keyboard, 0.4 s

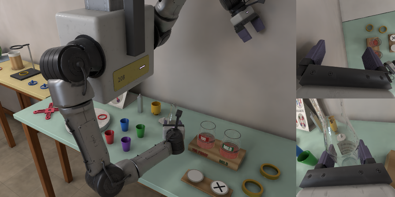R 112 652 918, 4 18 98, 100 0 -4, 57. L 444 240 1004, 57 75 -35, -73 26 -64, 94. Base. Camera 749, 0 48 88, 100 1 0

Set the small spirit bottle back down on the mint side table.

R> z31
